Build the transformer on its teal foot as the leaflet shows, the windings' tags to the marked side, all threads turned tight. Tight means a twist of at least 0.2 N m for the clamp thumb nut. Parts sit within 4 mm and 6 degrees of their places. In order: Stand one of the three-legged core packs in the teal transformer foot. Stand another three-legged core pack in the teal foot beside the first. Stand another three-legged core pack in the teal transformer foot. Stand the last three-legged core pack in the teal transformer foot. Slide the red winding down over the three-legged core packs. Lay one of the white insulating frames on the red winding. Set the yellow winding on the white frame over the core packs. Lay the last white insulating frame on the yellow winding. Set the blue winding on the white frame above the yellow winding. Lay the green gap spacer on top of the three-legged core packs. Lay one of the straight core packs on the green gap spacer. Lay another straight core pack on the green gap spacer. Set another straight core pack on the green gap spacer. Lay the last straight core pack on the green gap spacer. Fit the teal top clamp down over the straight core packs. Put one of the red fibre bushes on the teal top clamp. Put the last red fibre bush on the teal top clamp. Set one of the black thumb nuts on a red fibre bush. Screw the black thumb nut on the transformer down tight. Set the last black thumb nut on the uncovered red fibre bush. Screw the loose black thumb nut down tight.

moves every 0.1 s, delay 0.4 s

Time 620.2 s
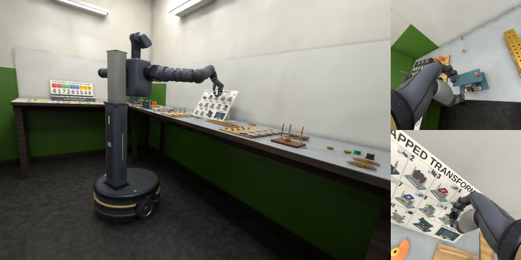C511 R541493651501600500582499557017t515530624i524563625m506563625r490543556l478542550e504466563 L356496759500600500455500411043t515482625i524425625m506424625r490460566l479461559e270463709

R462500543500493500500
R468500536500494500500 L500500500
R477500525501496500500
R486500515501498500500
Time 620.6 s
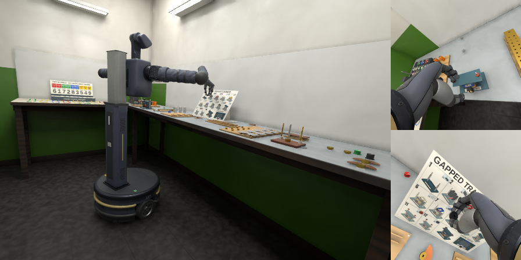C511 R523494672500600500576500565017t515531624i524563625m506563625r490543556l478542550e509469581 L356496759500600500455500411043t515482625i524425625m506424625r490460566l479461559e270464709

R494500506
R498499502
R500499500
hold
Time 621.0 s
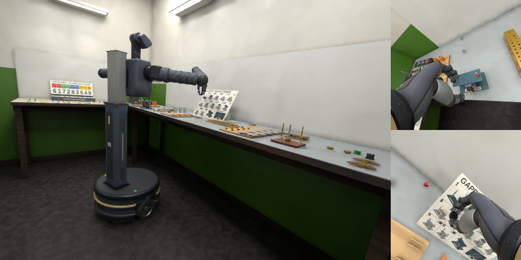C511 R511494686500600500571499571017t515531624i524563625m506563625r490543556l478542550e509470593 L356497760500600500455500411043t515482625i524425625m506424625r490460566l479461559e271464709

hold
B500500505
B500500513
Rt500512496 B499500524
R499500501 L498500500 B499500533
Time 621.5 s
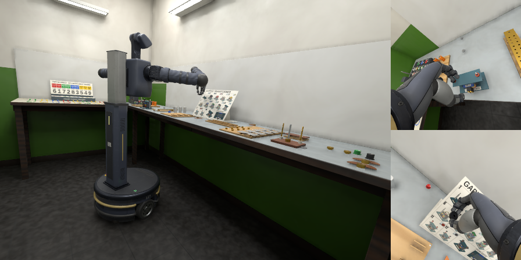C511 R510494687500600501571499571017t515530624i524563625m506563625r490543556l478542550e509470594 L356496759500600500455500411043t515482625i524425625m506424625r490460566l479461559e271464709

B498500542
B498500550
R499499500 B498500558
R499499500499499500500 L499500500 B498500564
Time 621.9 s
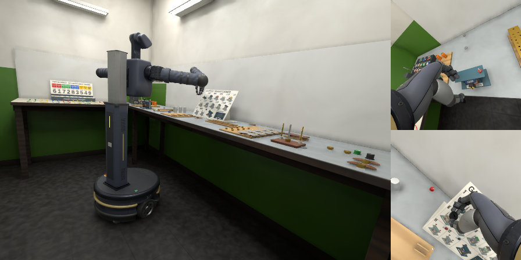C511 R505494696500600501566499575018t515530624i524563625m506563625r490543556l478542550e510470602 L347496758500600500460500408043t515482625i524425625m506424625r490460566l479461559e264464702

B498500570
R499500501500500500500 B498500574
L499500499 B497500578
B497500581
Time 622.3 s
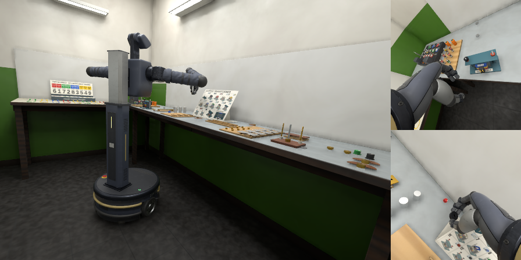C511 R488494716500600500552500585018t515530624i524563625m506563625r490543556l478542550e509470625 L322496751500600500476500403043t515482625i524425625m506424625r490460566l479461559e250464682

B497500583
B497500583
B497500582
R500499499 B498500580
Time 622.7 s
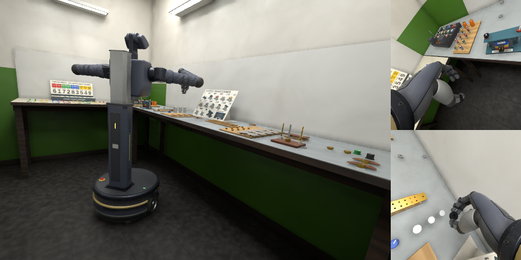C511 R460494740500600500531500595018t514530624i524563625m506563625r490543556l478542550e501470656 L290497735500600500499500400043t515482625i524425625m506424625r490460566l479461559e236464651

B498500576
B498500572
B497500567
B498500561
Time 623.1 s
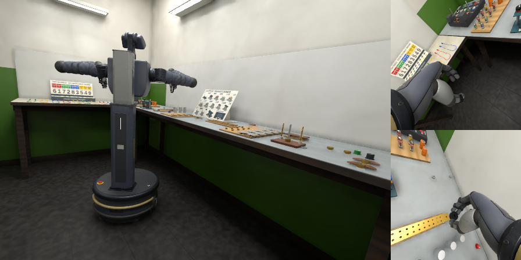C511 R421494758500600500504500600018t514530624i524563625m506563625r490543556l478542550e486470685 L258497707500600500526500403043t515482625i524425625m506424625r490460566l479461559e230464616

L501499500 B498500554
R501500500 B498500546
B498500537
R502500500 B499500528
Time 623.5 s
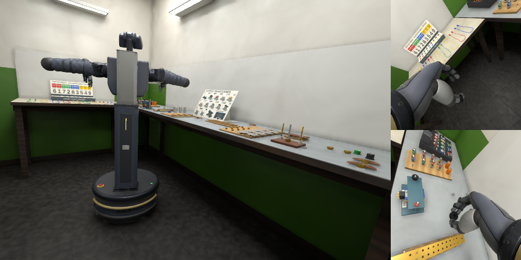C511 R394494763500600500487500599017t514530624i524563625m506563625r490543556l478542550e468470706 L243497685500600500542500409043t515482625i524425625m506424625r490460566l479461559e231464587

L501500501 B500500518
Rt502512497m500493497 B500500509
R502500501 L501500502
R502500500
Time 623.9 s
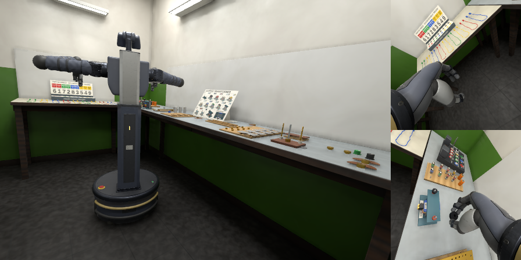C511 R376494764500600500475500597018t514530624i524563625m506563625r490543556l478542550e456470716 L235496670500600500553500415043t515482625i524425625m506424625r490460566l479461559e234464570

hold
hold
hold
R499500499500497500500
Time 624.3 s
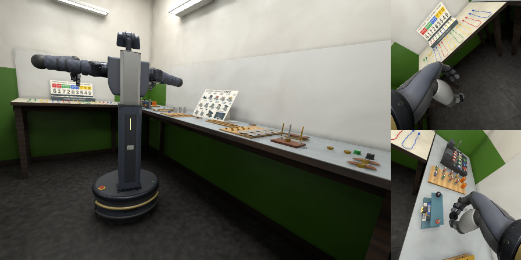C511 R374494765500600500474500596018t515530624i524563625m506562625r490543556l478542550e454470717 L234496668500600500554500416043t515482625i524425625m506424625r490460566l479461559e235464569

R499500498500492500500
R498499497500485500500
R496499495500478500500
R494500494500472501500
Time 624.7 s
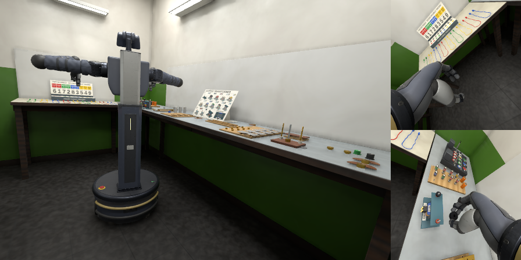C511 R374494764500600500472500596018t515530624i524563625m506562625r490543556l478542550e455470717 L234496668500600500554500416043t515482625i524425625m506424625r490460566l479461559e235464569

R494500494500469501500
R494500494500468501500
R494500493500467500500
R494500493500467500500
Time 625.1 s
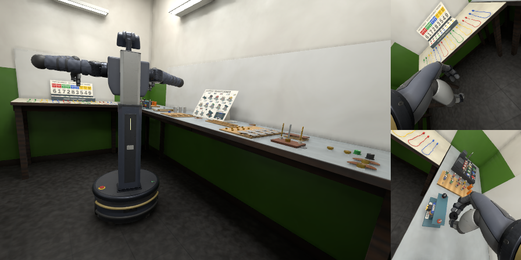C511 R372494763500600500445500583018t515530624i524563625m506562625r490543556l478542550e458471715 L234496668500600500554500416043t515482625i524425625m506424625r490460566l479461559e235464569

R493499494500467501500
R493500494500467501500
R494500494500466500500e485502508
R494501493500466500500e481500510
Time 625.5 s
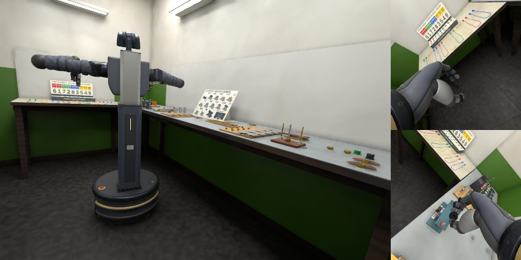C511 R370494760499600500412500548018t515530624i524563625m506562625r490543556l478542550e458472715 L234496668500600500554500416043t515482625i524425625m506424625r490460566l479461559e235464569

R493503493500467501500
R493514494500469501500
R495525495500473500500
R497536496500481500500
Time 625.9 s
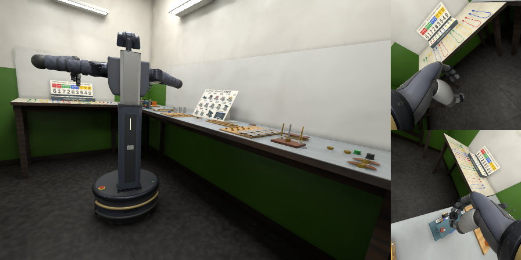C511 R367494757499600499400499500018t515530624i524563625m506562625r490543556l478542550e452474718 L234496668500600500554500416043t515482625i524425625m506424625r490460566l479461559e235464569

R498541498500489500500
R500533499
R500521500
R500510500
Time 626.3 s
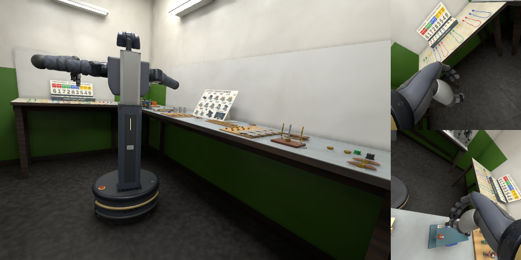C511 R364503755499600498407498462018t515530624i524563625m506562625r490543556l478542550e444479721 L234496668500600500554500416043t515482625i524425625m506424625r490460566l479461559e235464569

hold
hold
hold
hold
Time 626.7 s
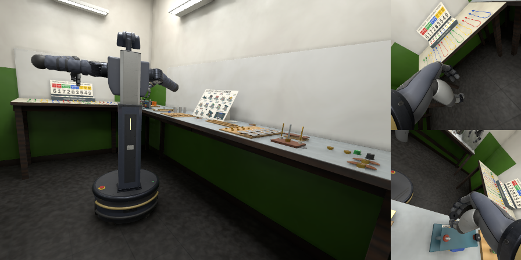C511 R364514755499600498409498459018t515530624i524563625m506562625r490543556l478542550e444483720 L234496668500600500554500416043t515482625i524425625m506424625r490460566l479461559e235464569

hold
Rt500513496m500494498
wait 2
Re502493501
Re505482502
Re507479501
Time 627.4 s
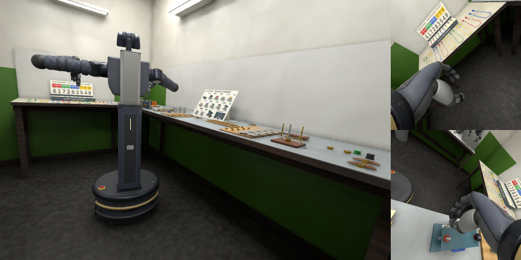C511 R364514755499600498409498459018t515530624i524563625m506562625r490543556l478542550e444483720 L234496668500600500554500416043t515482625i524425625m506424625r490460566l479461559e235464569

Re505481501
R500500499500499500500e505480500
Re503478501
R500499500500500500500e503480500
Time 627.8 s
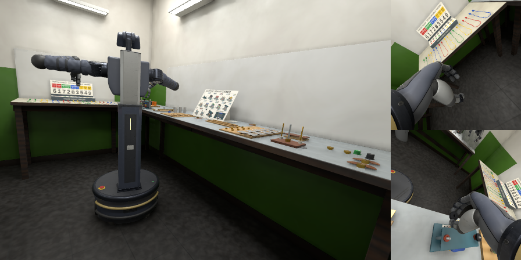C511 R364514755499600498409498459018t514530624i524563625m506563625r490543556l478542550e446477720 L234496668500600500554500416043t515482625i524425625m506424625r490460566l479461559e235464569

Re501480501
Re501480500 Le500499501
Re501483499
hold
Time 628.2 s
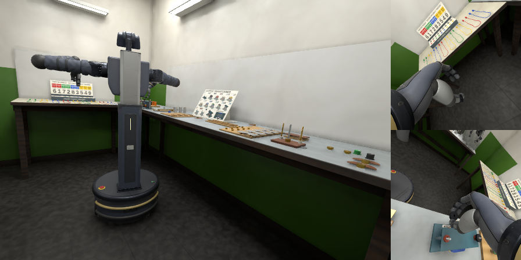C511 R364514755499600498409498458018t514530624i524563625m506563625r490543556l478542550e447469721 L234496668500600500554500416043t515482625i524425625m506424625r490460566l479461559e235464569

hold
hold
R500500500
Rt502513497
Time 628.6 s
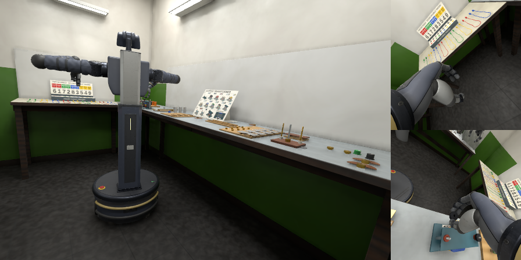C511 R364514755499600498409498459018t514530624i524563625m506563625r490543556l478542550e447462721 L234496668500600500554500416043t515482625i524425625m506424625r490460566l479461559e235463569

R501500501
R506500506
R512500512
R518501519500501501500
R521502522e501499499
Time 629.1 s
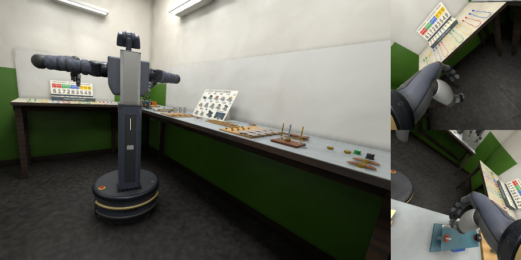C511 R364514755499600498409498459018t515530624i524563625m506562625r490543556l478542550e447462721 L234496668500600500554500416043t515482625i524425625m506424625r490460566l479461559e235463569

R517503517
R510503510
R504506504
R501507501
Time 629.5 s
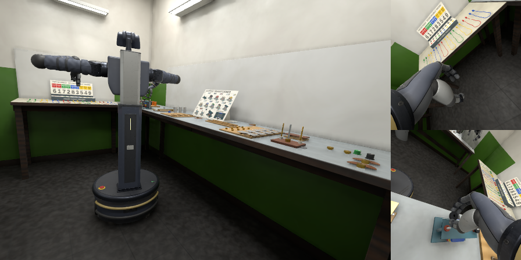C511 R372515763498600498409497459018t515530624i524563625m506562625r490543556l478542550e448463720 L234497668500600500554500416043t515482625i524425625m506424625r490460566l479461559e235464569

R500505500
hold
hold
hold
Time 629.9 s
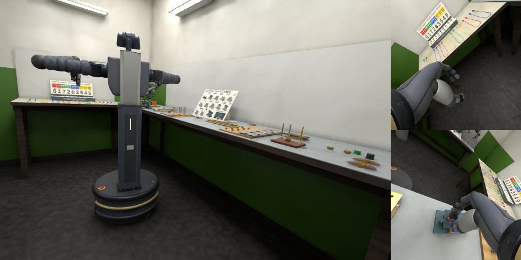C511 R374517765498600498409497459018t515530624i524563625m506562625r490543556l478542550e448464720 L234496668500600500554500416043t515482625i524425625m506424625r490460566l479461559e235464569

R500503500
R500506500
R499508500501500500500
R499506500501503499500
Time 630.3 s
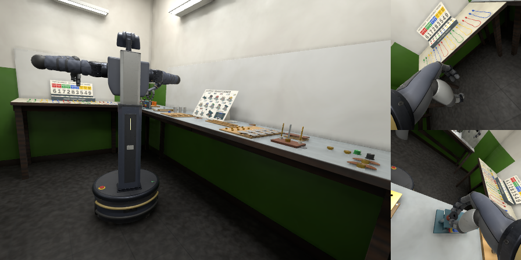C511 R374517765498600498409498459018t515530624i524563625m506562625r490543556l478542550e448464720 L234496668500600500554500416043t515482625i524425625m506424625r490460566l479461559e235464569

R499503500501521499500
R500501500501540500500e531492485
R500501500500545501500
R500501500500542501500e524485485
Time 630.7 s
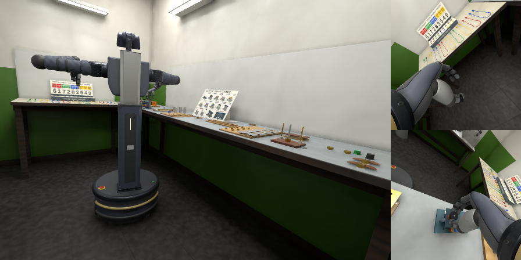C511 R374520765499600499408498461018t515530624i524563625m506562625r490543556l478542550e448465720 L234496668500600500554500416043t515482625i524425625m506424625r490460566l479461559e235464569

R500501500500539500500
R500501500500536500500
R500501500500534500500
R500501500499534500500
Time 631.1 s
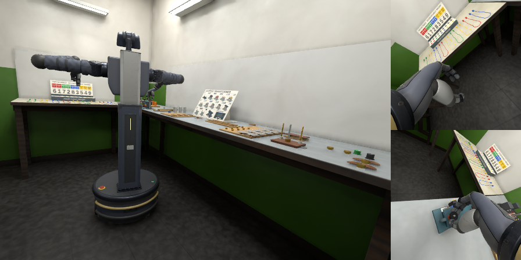C511 R374520765499600501403499526017t515530624i524563625m506562625r490543556l478542550e459461714 L234496668500600500554500416043t515482625i524425625m506424625r490460566l479461559e235464569

R500501500499537500500
R500501501500539500500
R500501501500542500500
R500501501500548500500
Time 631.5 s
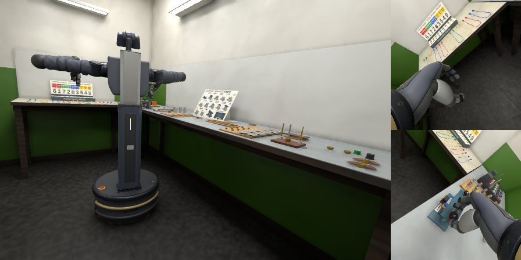C511 R374520765499600501424499565017t514530624i524563625m506562625r490543556l478542550e462456712 L234496668500600500554500416043t515482625i524425625m506424625r490460566l479461559e235464569

R500501501500552500500
R500501501500553499500
R500501501500553499500e453498519
R501501501500554499500
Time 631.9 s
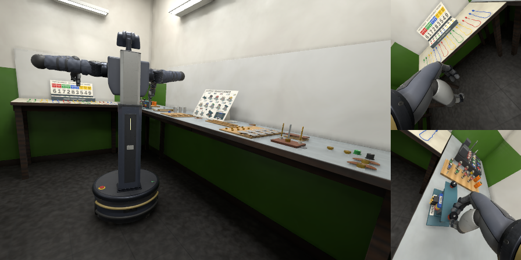C511 R374520765499600501476499597017t514530624i524563625m506562625r490543556l478542550e456455716 L234496668500600500554500416043t515482625i524425625m506424625r490460566l479461559e235464569

R501501500500543499500t502507498i499497499m500497498
R500501500499522499500t500501500i500501500m500501500
R501501501499494500500t500499500i500502500m500502500e502497499
R501501500499466500500t501497500i500503500m500503500
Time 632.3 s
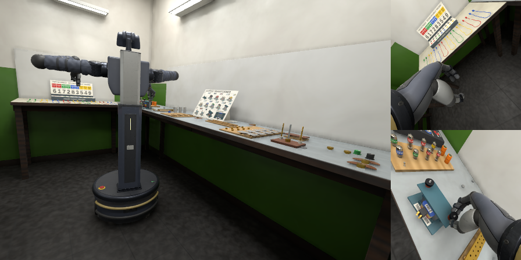C511 R374520765500600502557498582018t514530624i524562625m506562625r490543556l478542550e438455723 L234496668500600500554500416043t515482625i524425625m506424625r490460566l479461559e235464569

R501500500500449500500t501497500i500504500m500503500
R501500500500444500500e547502482
R501500499500444500500
R500499499500445500500m500501500r500499502l500499501e539504480
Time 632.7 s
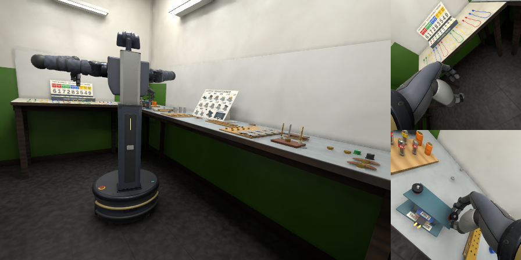C511 R373521765500600501538499592023t514527625i524565625m506565625r490543556l478542550e438455723 L234497668500600500554500416043t515482625i524425625m506424625r490460566l479461559e235464569

R500499499500449501500m500501500r500499504l500499503e529500483
R500499500500457501500l501498506
R500499501500463501500r500499506l500500504
R500500501500465501500i500501500m500501500l500500502
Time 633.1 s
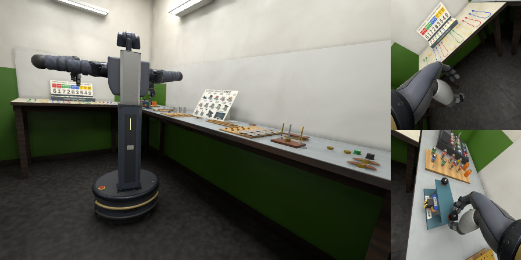C511 R374521765500600500460500592027t514525625i524567625m506567625r490542557l478541551e457456715 L234496668500600500554500416043t515482625i524425625m506424625r490460566l479461559e235464569

R500500501500466501500r500499504l500500502
R500500501501466500500r500499503
R500499500501465500500r500500502e493516506
R500499500500462500500l501500502e488524510
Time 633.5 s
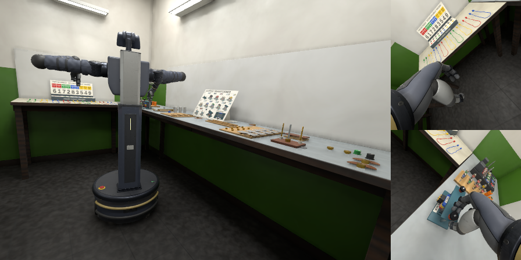C511 R374521764500600500421500562028t514525625i524567625m506568625r490541563l478540556e462457712 L234496668500600500554500416043t515482625i524425625m506424625r490460566l479461559e235464569

R500500500500458501500r500500501
R500501500500453501500
R499501500500448500500l500499501
R499500499500445500500t501506500i500496500m500496500
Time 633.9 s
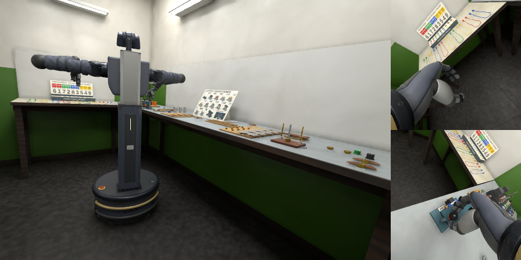C511 R374520765500600500401500514028t514525625i524568625m506568625r490540565l478540558e459463714 L234496668500600500554500416043t515482625i524425625m506424625r490460566l479461559e235464569

R499500499501444500500e443500520
R500499500501454499500t500506500i500496500m500496500 Le500501500
R500498500500476499500t500500499i500495500m500496500
R500499500500504499500t500503499i500499500m500499500
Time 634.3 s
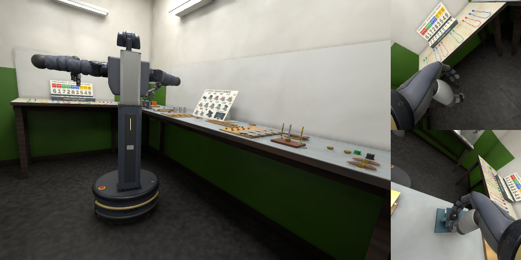C511 R374521764498600499423498436024t515527625i524566625m506566625r490540566l478539559e443469722 L234496668500600500554500416043t515482625i524425625m506424625r490460566l479461559e235464569

R501501500501531499500t500510497i499498499m500498499r500500498l501500499
R501500500501548499500t501516496i499497498m500497498r500500497l501501497
R501500500500555500500t502516496i499494498m500496498
R500499499500554500500t504514496r500500497l501501497
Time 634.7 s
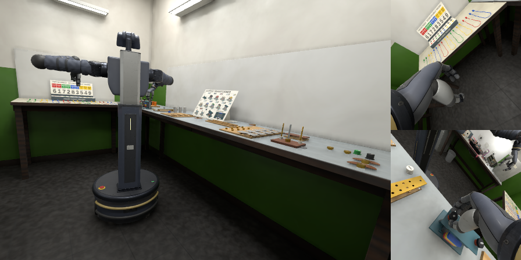C511 R373520764499600498442498418021t515527625i524563625m506563625r490540566l478539559e431467726 L234497668500600500554500416043t515482625i524425625m506424625r490460566l479461559e235464569

R500499499500550501500m500495498r500500497e541488480
R499499499500547501500i499493498l500500498
R499499499501543500500r500500497l500500498
R499499499501538500500e514485490
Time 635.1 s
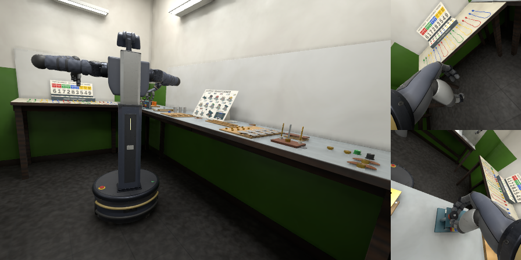C511 R374521765500600500401500487017t513531624i524564625m506563624r490540563l479540556e452468718 L234496668500600500554500416043t515482625i524425625m506424625r490460566l479461559e235464569

R499499499501536501500t505513497m499495498r500501497l500501498
R499499499500536500500
R499499499500536500500e497489501
R499499500501537500500r500501498l500501498
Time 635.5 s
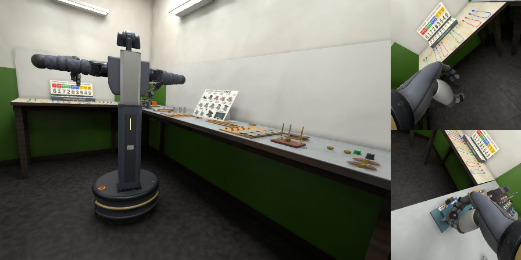C511 R374521765499600500411499546017t514531624i524564625m507563624r490540560l479540554e462461712 L234496668500600500554500416043t515482625i524425625m506424625r490460566l479461559e235464569

R499499500501540500500
R499499500501545500500
R498499501501550500500r500501499
R498499501501553499500e457494521
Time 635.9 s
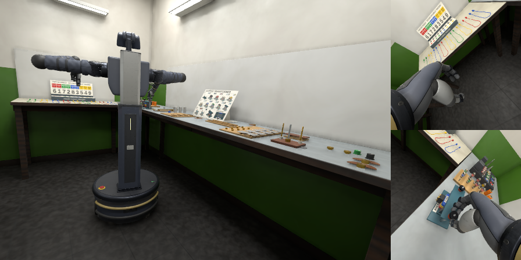C511 R374521765499600500442500581017t514531624i524564625m506562624r490541558l478541552e461458712 L234496668500600500554500416043t515482625i524425625m506424625r490460566l479461559e235464569

R499499501501555499500
R499499502501556499500e449497518
R499499501501547499500t503508498i499496499m500498499
R500499501501526499500t500501500i500499500m500500501
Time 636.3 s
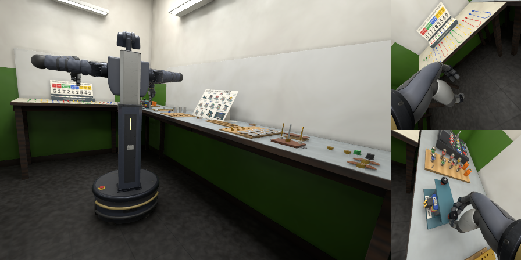C511 R374521764499600500509500600017t515531624i524564625m506562624r490542556l478542551e449457719 L234496668500600500554500416043t515482625i524425625m506424625r490460566l479461559e235464569

Rt500499500i500502500m500501500
Rt501498500i500503500m500503500
Rt501497500i500504500m500504500
Ri500502500m500502500
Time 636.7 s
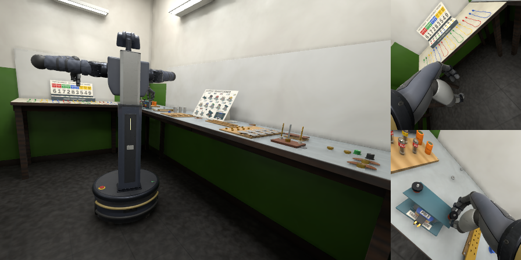C511 R374521764500600501565499576018t514530624i524564625m506562624r490542556l478542551e434457725 L234497668500600500554500416043t515482625i524425625m506424625r490460566l479461559e235464569

Ri500499500
R500500501500490500500t500499500i500499500m500501500r500499502l500499501
R500500501500468500500r500497503
R501499500500450500500i500501500m500502501r500499506l501498505e543496486
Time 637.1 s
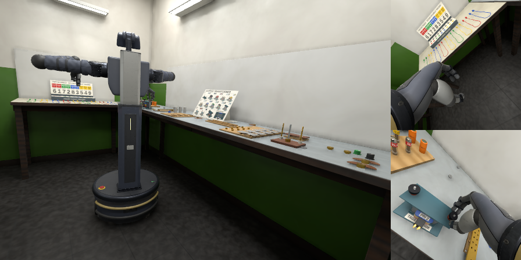C511 R374521765501600501566499575025t514527625i524568625m506566624r490542556l478542551e433457725 L234496668500600500554500416043t515482625i524425625m506424625r490460566l479461559e235464569

R501499499500444500500t501500500l501498504
R500499499500444501500r500500503l500499502
R500500500500445501500r500500502l500500502e541504479
R500500500500448501500r500500502l501499502e530497482
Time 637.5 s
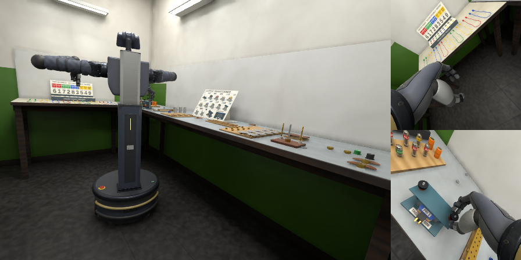C511 R374521765501600501531499595026t514526625i524567625m506567625r490540559l478540553e443456722 L234496668500600500554500416043t515482625i524425625m506424625r490460566l479461559e235464569

R500499500500456501500r500500502l501499503
R500499500500462501500r500500502l500500502
R500500501500465501500r500500502
R500500501501465501500l500500501
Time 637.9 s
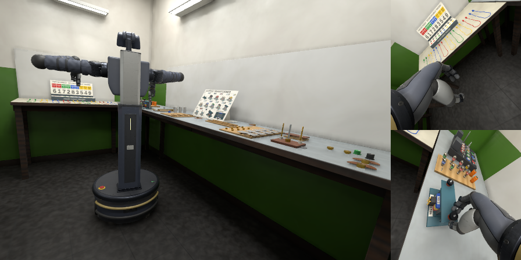C511 R374521765500600500447500584027t515526625i524568625m506567625r490540563l479539557e459456714 L234496668500600500554500416043t515482625i524425625m506424625r490460566l479461559e235464569

R500499501501465500500l500500501
R500499500500464500500e492518507
R499500499500460500500e487528509 Le500499501
R500501499500456501500e478530513
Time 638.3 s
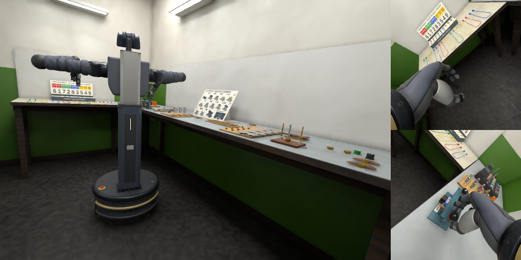C511 R374521765499600500415499552027t515526625i524568625m506567625r490540566l478539558e462458712 L234496668500600500554500416043t515482625i524425625m506424625r490460566l479461559e235464569

R500501500500452500500
R500500500500448500500
R499500500501444500500t500506500i500496500m501495500
R499500500501443500500e442497519
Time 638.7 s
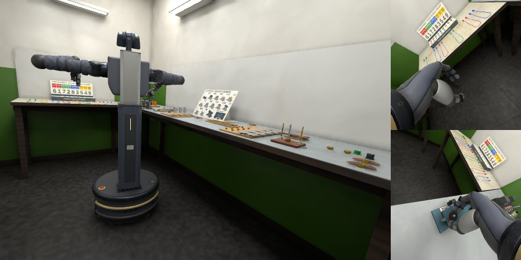C511 R374520765499600500400499497027t515526625i524568625m506567625r490540566l478539559e456468716 L234496668500600500554500416043t515482625i524425625m506424625r490460566l479461559e235463569

R500499500500456500500t500506500i500496500m500495500
R500497500500479499500t500500499i500496500m500499500
R501498500501507499500t500507498i499498500m500498499
R501499500501533499500t500513496i499497499m500496498r500500497l501501498
